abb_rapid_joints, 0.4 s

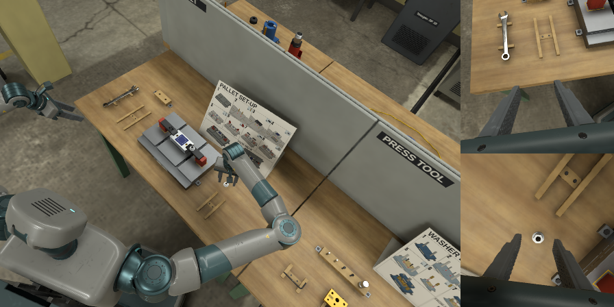R joints 80 53 -82 108 -96 92 -131, 575 -301 43, 0 0 -100, -11 99 0, 56. L joints 60 81 -45 123 -94 74 16, 553 416 181, 48 -22 -85, -42 -91 0, 60. Torso joints 683. Base. Camera 25 -387 1239, 50 9 -86, 34 -93 10
T_ROB_R: MoveAbsJ [80.1,52.6,-81.8,108.5,-95.9,92.0,-130.7], vmax, fine, tool0;
T_ROB_R: g_MoveTo 56.4;
T_ROB_L: MoveAbsJ [59.8,81.4,-45.4,123.0,-94.2,73.6,15.9], vmax, fine, tool0;
T_ROB_L: g_MoveTo 59.8;
Set_torso [683.1];
Set_base [0.0,0.0,0.0];

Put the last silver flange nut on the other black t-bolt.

T_ROB_R: MoveAbsJ [79.9,52.3,-82.7,108.2,-96.3,91.2,-114.9], vmax, fine, tool0;
T_ROB_R: g_MoveTo 35.4;
T_ROB_L: MoveAbsJ [59.9,81.4,-45.4,123.1,-94.2,73.6,15.9], vmax, fine, tool0;
